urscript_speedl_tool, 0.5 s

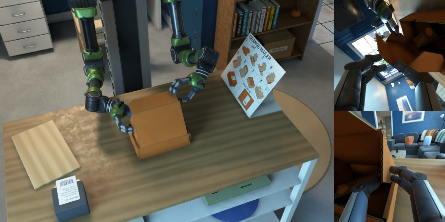R -166 1135 1061, 58 15 -80, -81 -1 -58, 0, tips 0 -7 143, 12 7 143, -12 8 145. L 18 1043 1171, -80 14 -59, 41 84 -36, 20, tips 0 20 145, 12 -23 147, -12 -12 144. Base. Camera 1241, -1 70 72, 100 2 0

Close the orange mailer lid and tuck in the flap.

speedl(in_tool([0.000, -0.001, 0.000, 0.00, 0.00, 0.00]), a=5) # right
rq_move(255) # right
set_thumb([0.000, 0.000, 0.000]) # right
set_index([0.000, 0.002, 0.002]) # right
set_middle([0.000, 0.000, 0.000]) # right
speedl(in_tool([-0.041, -0.027, 0.025, -0.41, 1.03, 0.73]), a=5) # left
rq_move(172) # left
set_thumb([0.000, 0.019, 0.001]) # left
set_index([0.000, -0.012, 0.001]) # left
set_middle([0.000, -0.033, 0.003]) # left
set_base([0.000, 0.000, 0.000])
